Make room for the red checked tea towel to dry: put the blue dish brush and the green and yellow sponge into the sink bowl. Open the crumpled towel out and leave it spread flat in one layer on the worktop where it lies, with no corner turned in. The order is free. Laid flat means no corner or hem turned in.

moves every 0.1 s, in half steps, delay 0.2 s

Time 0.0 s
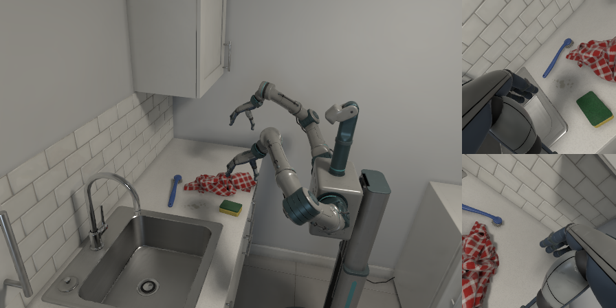C528 R520661636501600500406501534093t515490622i521603619m504605623r487605619l472601598e610658662 L519678547499600500594501466093t515510622i521397619m504395623r487394619l472398598e560646453

hold
L498500501
L492498503502500503500
L483496507505500506500
L473494515508500511500
L464490522512500516500
L455484526513502521500e496500505
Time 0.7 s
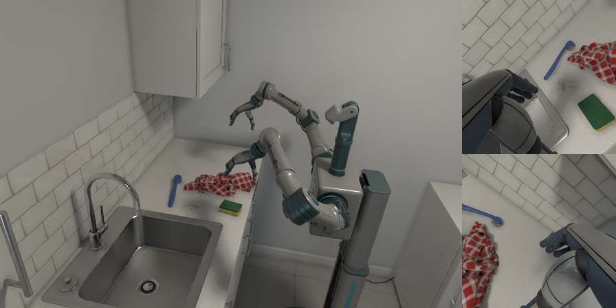C528 R520661636501600500406501534093t515490622i521603619m504605623r487605619l472601598e610658662 L518678547498600502594503466093t515510622i521397619m504395623r487394619l472398598e559646453

L448482531515504524500e496498505
L444476536520506527500e494502505
L444474541523508531500e489506506
L446470545524512532500e489506508
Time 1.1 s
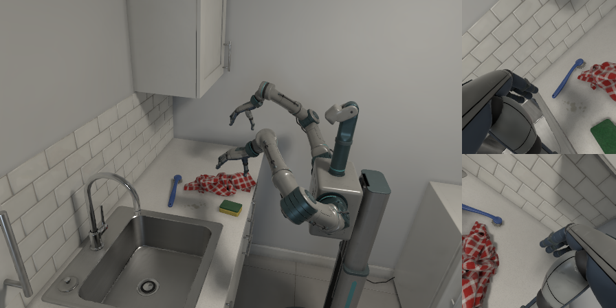C528 R520661636501600500406501534093t515490622i521603619m504605623r487605619l472601598e610658662 L507675553482598512592521466093t515510622i521397619m504395623r487394619l472398598e558647454

L448468548524516532500e489506508
L456468552524520532500e486508508
L465470558524526532500e484510509
L478474558521532532500e486510511
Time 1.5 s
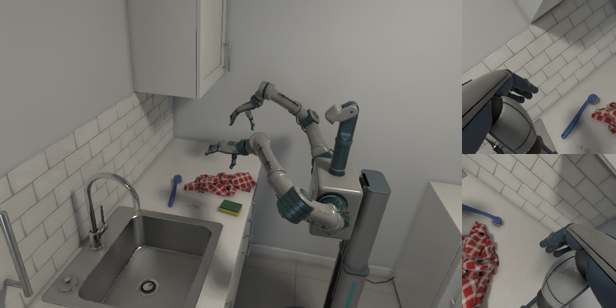C528 R520661635501600500406501534093t515490622i521603619m504605623r487605619l472601598e610658662 L496669562465590527583543464093t515510622i521397619m504395623r487394619l472398598e556648456

L491484559519536529500e486512511
L505496558515542527500e483512510
L519512556508548521500e483512510
L531524549500550517500e483514510
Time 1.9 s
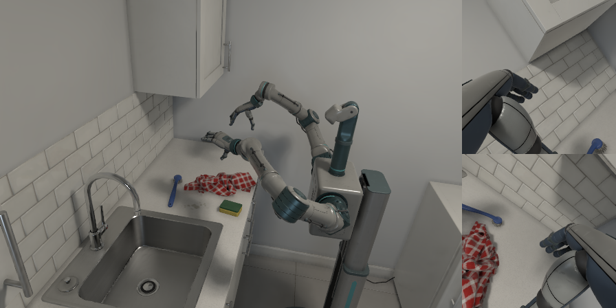C528 R520661636501600500406501534093t515490622i521603619m504605623r487605619l472601598e610658662 L489662577453572551558569456093t515510622i521397619m504395623r487394619l472398598e553649459

L541532539496550515500e484516509
L547534527492552513500
L549540513487552509500e490510507
L548548502480548507500e492508506
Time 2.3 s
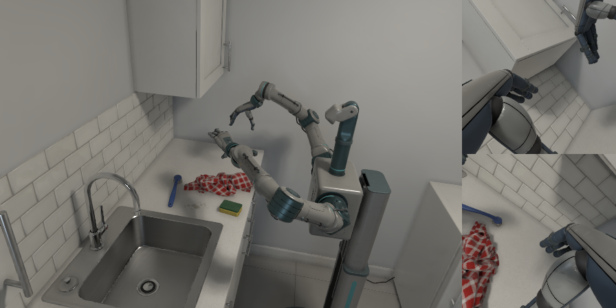C528 R520661636501600500406501534093t515490622i521603619m504605623r487605619l472601598e610658662 L494665588463566566532575443093t515510622i521397619m504395623r487394619l472398598e549651461

L544560490472544506500e492508506
L538568477468542504500e492508506
L531574467464536502500e494506505
L524574458461532501500e494504505
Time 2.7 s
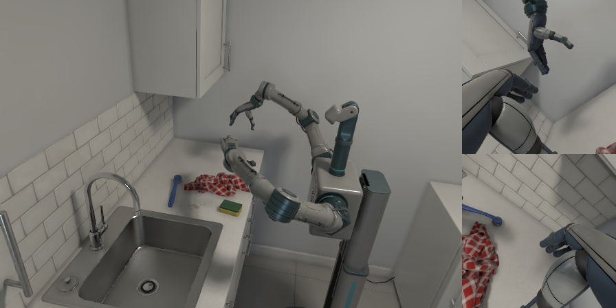C528 R520661635501600500406501534093t515490622i521603619m504605623r487605619l472601598e610658662 L507677589486575565499566424093t515510622i521397619m504395623r487394619l472398598e547653462

L516572451458528501500e495504506
L508570447458522501500e495504506
L502564446461518501500e496502505
L500554446464514502500e496502505
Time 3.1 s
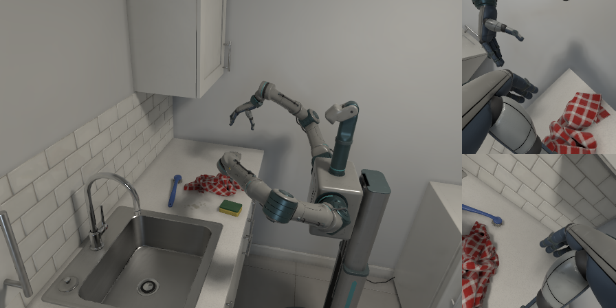C528 R520661635501600500406501534093t515490622i521603619m504605623r487605619l472601598e610658662 L513695579499590543478541412093t515510622i521397619m504395623r487394619l472398598e546655463

L495546449467512502500e495504504
L493538453470508503500e496502505
L493530460475506503500e498500504
L493522470481504501500e500500503
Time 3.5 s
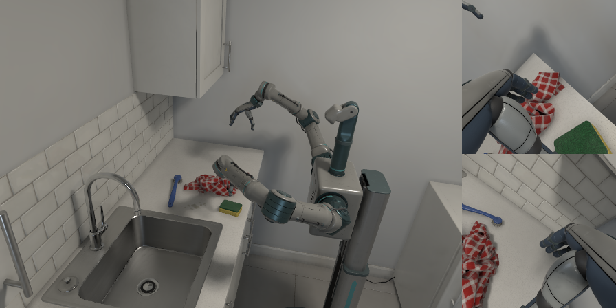C528 R520661636501600500406501534093t515490622i521603619m504605623r487605619l472601598e610658662 L513707566501599516467516407093t515510622i521397619m504395623r487394619l472398598e545656464

L495514479487502502500e500500503
L498508487493502500500
hold
L500500500
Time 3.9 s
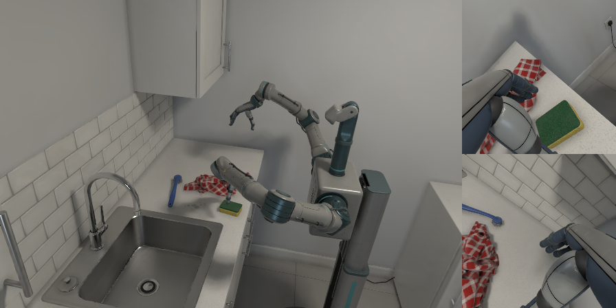C528 R520661636501600500406501534093t515490622i521603619m504605623r487605619l472601598e610658662 L512713559500600502464502407093t515510622i521397619m504395623r487394619l472398598e545656465

hold
hold
L499516516t500495500i500504501m500505500r500505500l500503502
L498536531
L496554542t500495500m500505500r500505500l500503502
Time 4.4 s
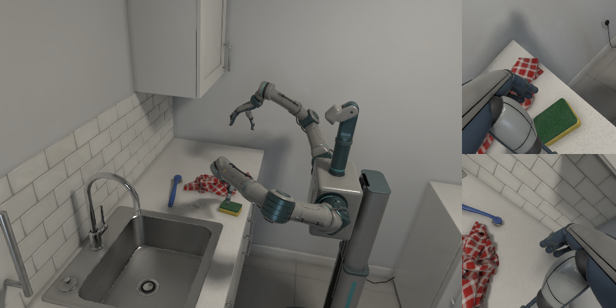C528 R520661635501600500406501534093t515490622i521603619m504605623r487605619l472601598e610658662 L511713558500600500464500407093t515510622i521397619m504395623r487395619l472399598e545656465

L496564542t500496500m500504500r500504500l500503502
L497566530
L498562514i500503501
L500552503
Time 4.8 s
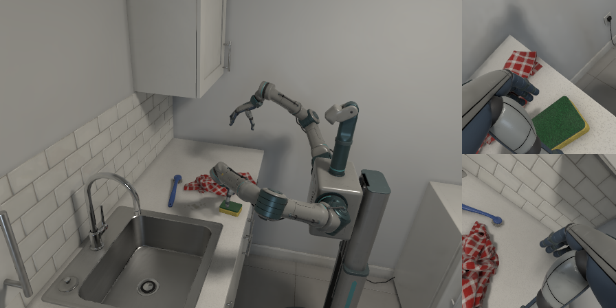C528 R520661636501600500406501534093t515490622i521603619m504605623r487605619l472601598e610658662 L511726567501600500463500407087t515503622i521401620m504401623r488401620l472403601e540659472

L500538500
L500522500
hold
hold
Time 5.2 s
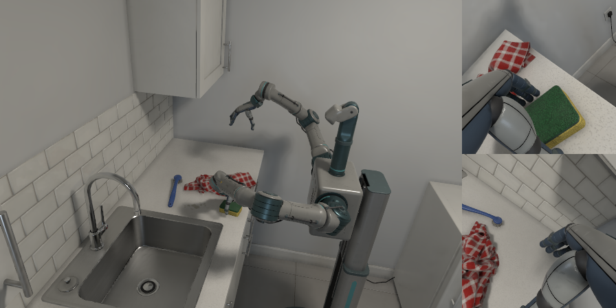C528 R520661635501600500406501534093t515490622i521603619m504605623r487605619l472601598e610658662 L511735568501600500463500407085t515502622i521403621m504402623r488402620l472404601e537664474

hold
Lt500494500i500515502m500506500r500505500l500505502
Lt500488500m500512500r500511500l500510504
Lm500512500r500511500
Lt500490500m500510500r500511500l501508503
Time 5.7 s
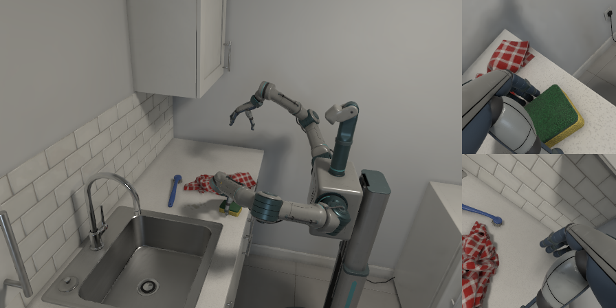C528 R520661636501600500406501534093t515490622i521603619m504605623r487605619l472601598e610658662 L511736568500600500463500407084t515502622i521404621m504403623r488403620l472404601e537664474

Lt500493500m500505500r500504500l500504501
Lt500498500i500504500m500501500r500507500l500506502
Lt501485498i500512499m500505499r500507500l500506501
Lt502471494i499520498m500510498r500508500l500506501
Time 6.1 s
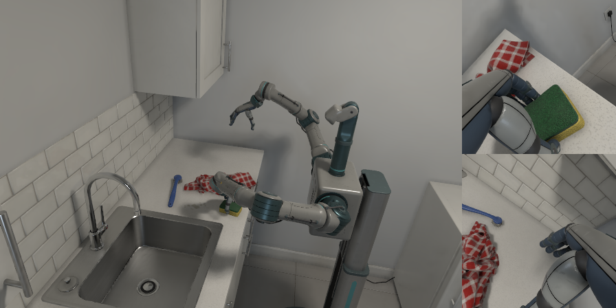C528 R520661636501600500406501534093t515490622i521603619m504605623r487605619l472601598e610658662 L511736568500600500463500407059t515491622i521417623m504416623r488416620l472415606e537664474

Lt502468492i499521497m500512498r500507500l500505501
Lt501479495i500515498m500509499r500507499l500505501
Lt500492498i500509499m500505500r500507499l500506501
Lt499498500i500505500r500507500l500505500
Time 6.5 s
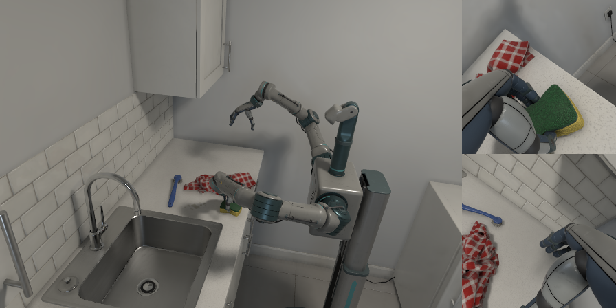C528 R520661636501600500406501534093t515490622i521603619m504605623r487605619l472601598e610658662 L511736568500600500463500407037t517477621i520428622m504423622r487422620l472422607e537664474

Lt499498500i500505500m500504500r500508500l500506500
Lt499498500r500507500
Lt499497500r500507499l500504500
Lt499496500i500504500
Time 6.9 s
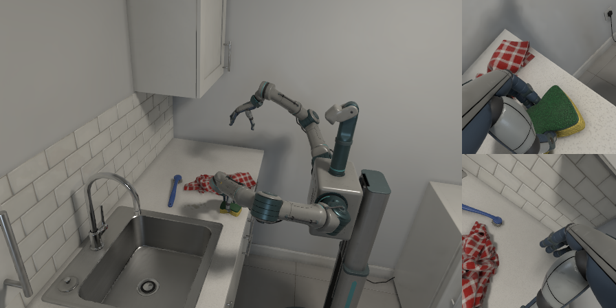C528 R520661636501600500406501534093t515490622i521603619m504605623r487605619l472601598e610658662 L511736568500600500463500407038t516481621i521429623m504426622r487428620l472429608e537664474

L500496500t499496500
L500476500m500501500
L499452498m500502500r501504500l500502500
L491426492500496500500t499494499e513476488
